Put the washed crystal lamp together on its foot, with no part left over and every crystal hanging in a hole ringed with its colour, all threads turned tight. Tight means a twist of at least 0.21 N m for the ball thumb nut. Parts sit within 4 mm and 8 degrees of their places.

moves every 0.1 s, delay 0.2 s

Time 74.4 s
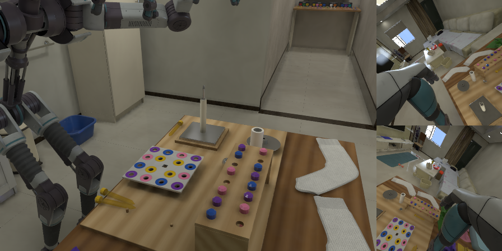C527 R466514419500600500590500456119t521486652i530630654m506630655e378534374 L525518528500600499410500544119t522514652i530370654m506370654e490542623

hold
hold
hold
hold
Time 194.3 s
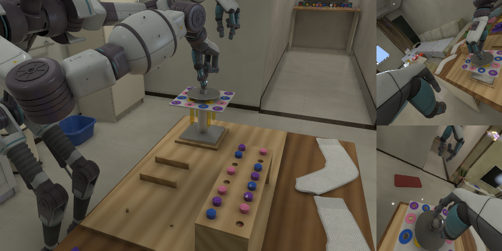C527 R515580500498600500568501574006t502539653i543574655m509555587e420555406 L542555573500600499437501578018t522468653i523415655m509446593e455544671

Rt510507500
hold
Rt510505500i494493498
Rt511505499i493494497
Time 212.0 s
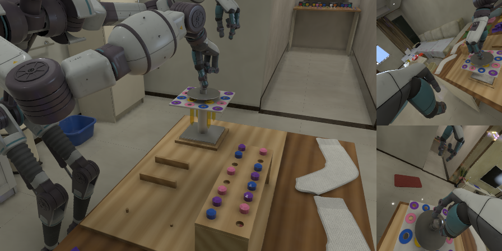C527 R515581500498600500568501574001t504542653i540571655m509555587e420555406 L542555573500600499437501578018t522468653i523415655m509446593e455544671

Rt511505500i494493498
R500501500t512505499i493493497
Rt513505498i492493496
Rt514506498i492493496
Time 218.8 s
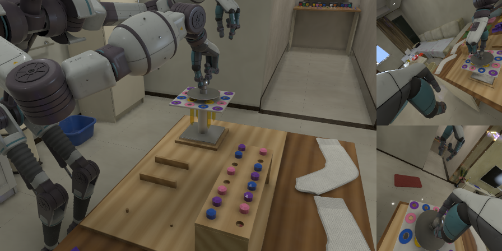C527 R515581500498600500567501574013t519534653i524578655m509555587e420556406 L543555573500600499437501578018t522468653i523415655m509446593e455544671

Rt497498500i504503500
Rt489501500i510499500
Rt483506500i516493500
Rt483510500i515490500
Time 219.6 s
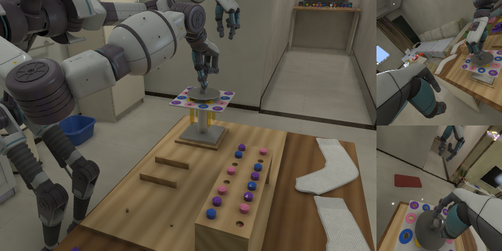C527 R515581500498600500568501574006t502538653i542574655m509555587e420556406 L542555573500600499437501578018t522468653i523415655m509446593e455544671

Rt510506500i495493498
Rt511505500i495493498
Rt512504500i494494498
Rt512504499i492494497
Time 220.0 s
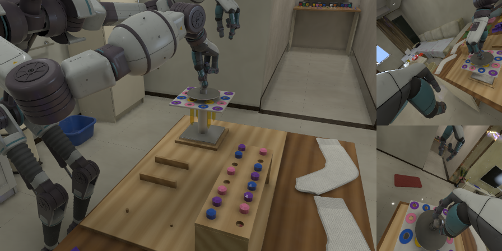C527 R515581500498600500568501574001t504542653i539572655m509555587e420556406 L542555573500600499437501578018t522468653i523415655m509446593e455544671

Rt514505498i492494496
Rt514507498i492493497
Rt515508498i493492497
Rt514509498i494491497
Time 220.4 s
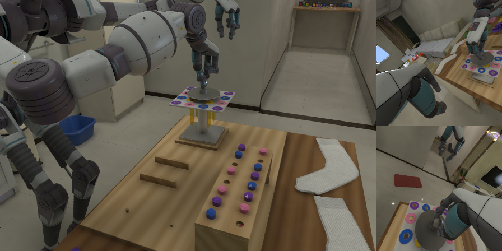C527 R515581500498600500567501574008t509537653i532576655m509555587e420556406 L542555573500600499437501578018t522468653i523415655m509446593e455544671

Rt513510498
Rt506507498i498493498
Rt504499499i499500499
Rt503495500i499505500
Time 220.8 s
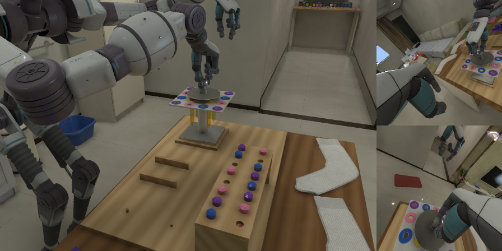C527 R515581500498600500567501574012t518534653i524579655m509555587e420556406 L543555573500600499437501578018t522468653i523415655m509446593e455544671

Ri500504500
hold
hold
hold
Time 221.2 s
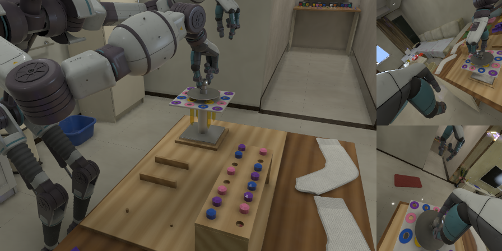C527 R515581500498600500567501574018t521530653i523583655m509555587e420556406 L542555573500600499437501578018t522468653i523415655m509446593e455544671

hold
Rt500501500i499502500m500500503
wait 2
Rt500503500i500495500m500499504
Rt500505500i500494500
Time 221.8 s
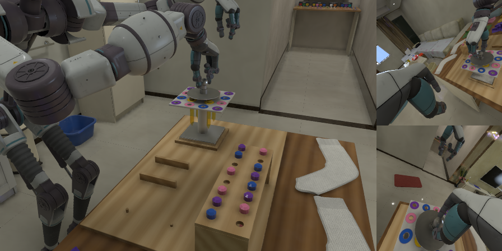C527 R515581500498600500568501574019t521530653i523585655m509555590e420556406 L542555573500600499437501578018t522468653i523415655m509446593e455544671

Ri501494500
Rt500499500
Rt501510497i502487496m500500498
Rt502523494i504476492m500499496
Rt504532489i506468487
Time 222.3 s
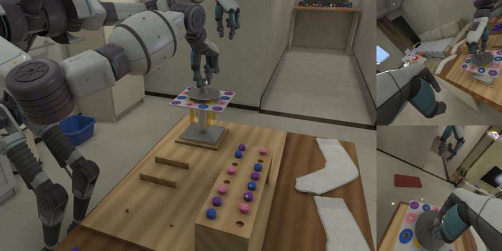C527 R515581500498600500568501574014t521533653i523580655m509554593e420556406 L542555573500600499437501578018t522468653i523415655m509446593e455544671

Rm500500496
Rt504531490i501468487m500500496
R496498502t510529490i491471487m500500496
R496497502500502500500t515528491i489472487m500500496
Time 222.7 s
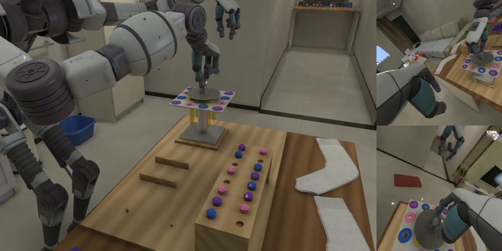C527 R516582499498600500568501574004t514538651i541573654m509554587e420556406 L543555573500600499437501578018t522468653i523415655m509446593e455544671

R497497501500506500500t519528490i490472486m500500496
R499497500500510500500
R501498498500512500500t521531489i504470487m500500496
R500498499500512500500t514531489m500501497
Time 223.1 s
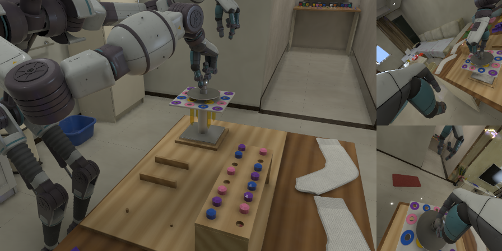C527 R514581500498600499573502569010t517536652i523579655m509554583e420555405 L542555574500600499437501578018t522468653i523415655m509446593e455544671

R499498500500512499500
R498498501500512499500
R498498501500512499500i502467486m500501499
R498498501501511499500
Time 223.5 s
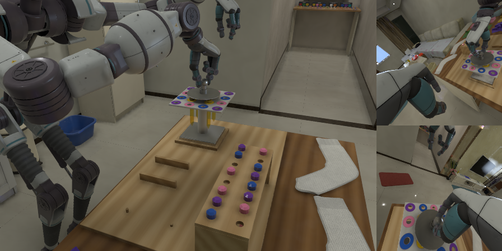C527 R515581499498600499583502556010t522536652i527579655m509555580e419555404 L543555573500600499437501578018t522468653i523415655m509446593e455544671

R498498502501511499500
R497498503500512500500t510530490i497465485e501495500
R497498504500512500500
R498498503500511500500t513530490
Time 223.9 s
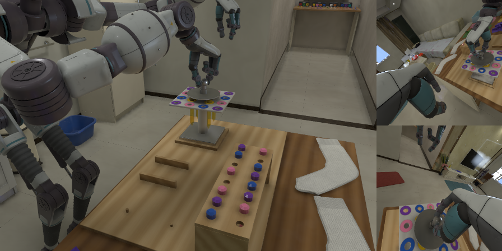C527 R515581499498600500591502542010t521537652i532579656m509555579e419554404 L543555573500600499437501578018t522468653i523415655m509446593e455544671

R498498501500511500500t513531489i503468487
R499498500500512499500
R498498501500512499500
R498498501500512499500
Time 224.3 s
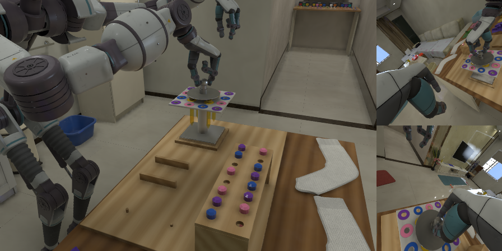C527 R515581499498600501596502528011t523536653i523579655m509555579e420553405 L543555573500600499437501578018t522468653i523415655m509446593e455544671

R498498501500512499500
R499498501500511499500
R499498501500508500500
R499498501499506500500
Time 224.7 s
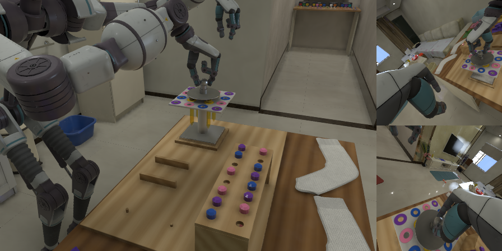C527 R515581499498600501599502513011t522536653i524579655m509555579e421553406 L543555573500600499437501578018t522468653i523415655m509446593e455544671

R499498501499505499500
R499498501500505499500e502495501
R499498501500505499500
R499498501500505500500
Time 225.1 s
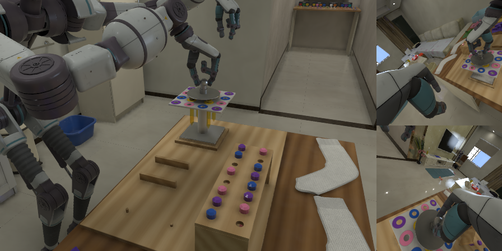C527 R515581499498600501600502506011t522536653i524579655m509555579e422553407 L543555573500600499437501578018t522468653i523415655m509446593e455544671

R499498501500504500500
R499498501500504499500
R499498501500505499500
R499498501500505499500
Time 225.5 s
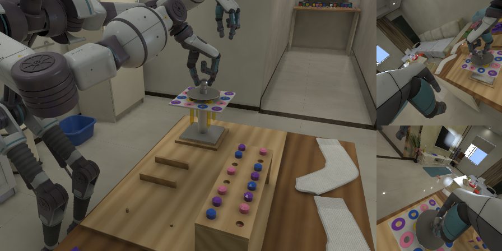C527 R515581499498600501600502502011t522536653i525579655m509555579e422552407 L543555573500600499437501578018t522468653i523415655m509446593e455544671

R499498501499505500500
R499498501499505500500
R499498501500505499500
R499498501500505499500
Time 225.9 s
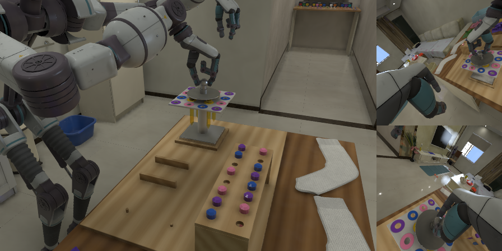C527 R514581499498600501600502496011t521536653i525579655m509555579e423552408 L543555573500600499437501578018t522468653i523415655m509446593e455544671

R499498501500505499500
R499498501500505500500
R499498501500505500500
R499498501499505500500t515530489
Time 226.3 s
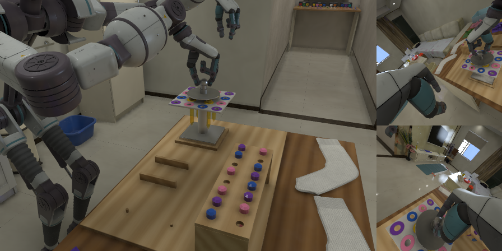C527 R514581500498600501600502491011t521536652i525579655m509555579e424552409 L543555573500600499437501578018t522468653i523415655m509446593e455544671

R499498501499505499500
R499498500500505499500
R499498501500505499500
R500500500500499500500
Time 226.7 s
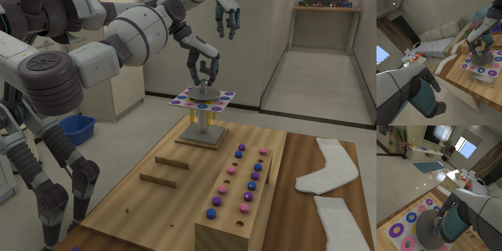C527 R514581500499600501599502486011t520536652i525579655m509555579e424552410 L543555573500600499437501578018t522468653i523415655m509446593e455544671

hold
hold
hold
R499499501
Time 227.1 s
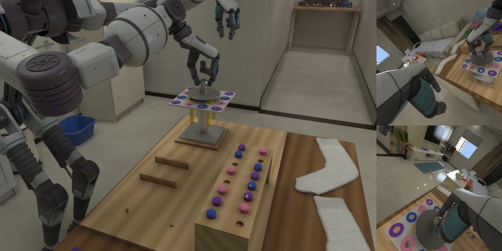C527 R514581499498600501599502488011t521536653i525579655m509555579e424552410 L542555573500600499437501578018t522468653i523415655m509446593e455544671

Rt510520494i502479493
Rt502505499i500495499
R499498501t500499500i500501500
hold
R500496500t501499500
R500491500t501499500i500499500
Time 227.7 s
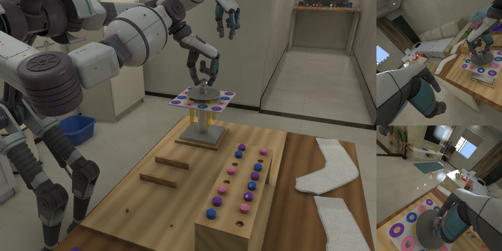C527 R514581500498600501599502487014t521535653i525582656m509555579e424552410 L542555573500600499437501578018t522468653i523415655m509446593e455544671

R500485500t501496500i500502499
R500483500t500493500i498507499m500499505
R500486500t500490500i498510499m500498509
R500492500t500493501i498507500m500498509
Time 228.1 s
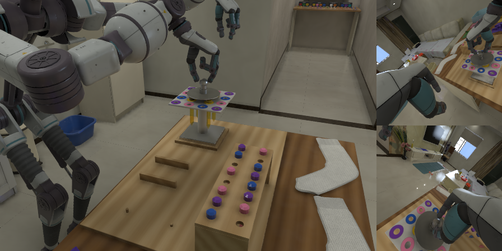C527 R514576500499600501599501487018t522531653i524584655m509555580e425550410 L542555573500600499437501578018t522468653i523415655m509446593e455544671

Rm500500508
Rt500499500m500501505
Ri499500500m500501504
hold
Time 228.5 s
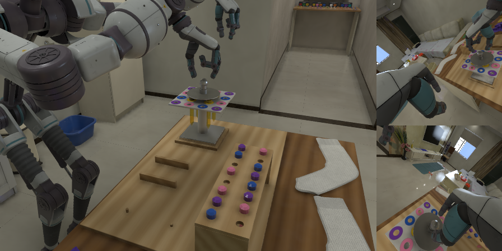C527 R514574500498600501599502487028t521524653i522591655m509554591e425549410 L542555573500600499437501578018t522468653i523415655m509446593e455544671

Rt500498500i499503500
Rt500489502i499514501
Rt500477502i499525501
Rt500472500i500528499
Rt501474497i501524496
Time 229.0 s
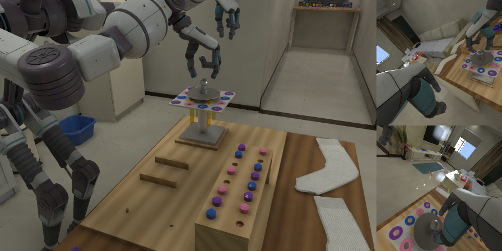C527 R514574500499600501599502487038t521518654i521600656m509554593e425549410 L542555573500600499437501578018t522468653i523415655m509446593e455544671

Rt500482497
hold
hold
hold
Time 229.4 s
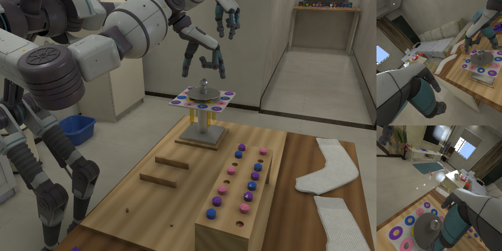C527 R514574500499600501599502487083t522488652i522628653m509554593e425549410 L542555573500600499437501578018t522468653i523415655m509446593e455544671

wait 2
R500500499t500504501i500498501
R502502492500499500500t500509501i500489502
R505504484500498500500t500512501i500486502
R509507476500496500500t500512501i500485501e488501486
R510508471500495499500t500511500i500489500
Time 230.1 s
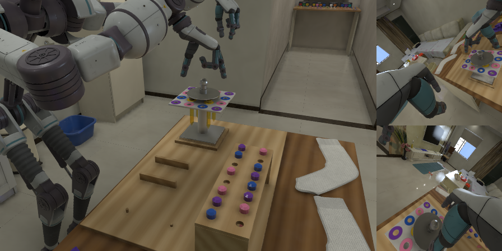C527 R515575498499600501599502488076t521492653i522622654m509554593e424550409 L542555573500600499437501578018t522468653i523415655m509446593e455544671

R511508469500495499500t500511500i500489500
R510509469500495499500t500511500i500489495
R510508470500494499500t500510496i501489489
R510509470500494499500t501511489i502490484
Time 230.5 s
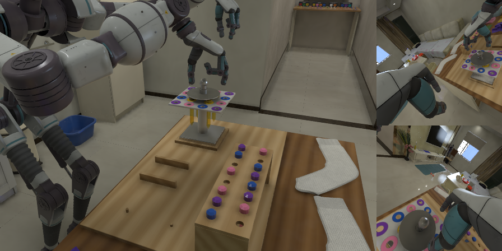C527 R519578487499600501600501494054t521506653i522607655m509554593e418551403 L542555573500600499437501578018t522468653i523415655m509446593e455544671

R511509470500493499500t502510484i502491485
R511509470500494500500t502507485i502491491
R510509470500494500500t502507490i502491497e488502489
R510509470500494499500t501508495i501497499e488501489
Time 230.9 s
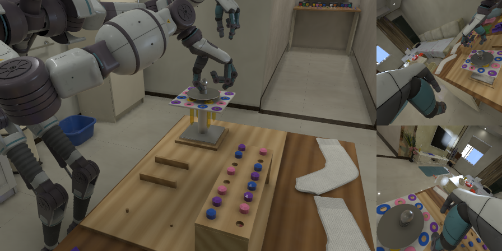C527 R523581475500600500600500504032t523520641i524592637m509554593e413554398 L542555573500600499437501578018t522468653i523415655m509446593e455544671

R510509470500493499500t500509498i500496500
R510510470500493499500t499502500i500496498m500500499
R510510470500493499500t500495500i500499500m500500501
R510511471500493499500t500497499i500500501
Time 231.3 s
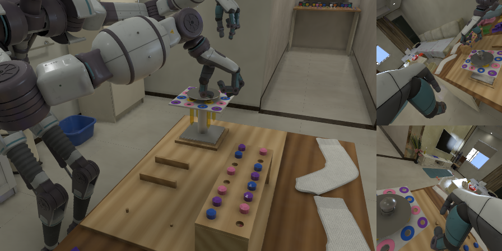C527 R527585463500600500599500513020t524529634i525585635m509554593e408554394 L542555573500600499437501578018t522468653i523415655m509446593e455544671

R511511470500494499500t501503499i500501501m500500501
R510512470500494499500t500505500
R510512471500494499500t500505500
R510512471500494499500t500504499i501495498m500500498
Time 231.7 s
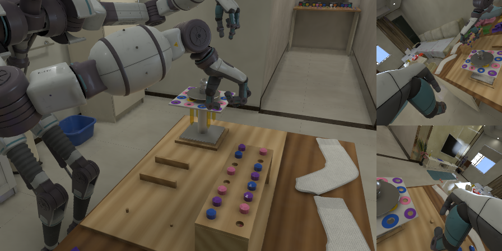C527 R531589451501600500598499522020t524529633i526584635m509554593e406557392 L542555573500600499437501578018t522468653i523415655m509446593e455544671

R510513472500494499500t501509497i502489496m500499496
R510514472500494499500t500501500i500501500m499500500e498503499
R509516473500494499500m500500501
R509517474499495499500m500501502
